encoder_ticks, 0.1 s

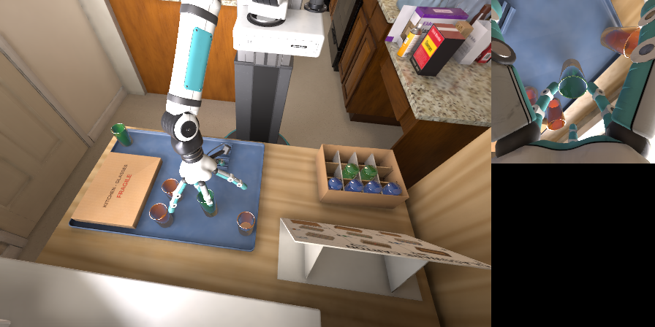R joints 15 54 87 27 33 -26, 687 -104 919, 21 20 -96, 96 -21 17, 158, tips 0 -118 127, 111 -36 129, 20 28 154, -69 95 129, -34 -11 154. Torso joints 806. Base. Camera 986 47 1552, -56 -6 -83, -14 99 2
2219,2659,3041,2356,2423,1751,158,0,-118,127,111,-36,129,20,28,154,-69,95,129,-34,-11,154,806,0,0,2048

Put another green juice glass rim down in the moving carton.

2218,2658,3042,2356,2422,1752,158,0,-118,127,111,-36,130,16,25,153,-69,95,129,-30,-8,153,806,0,0,2048
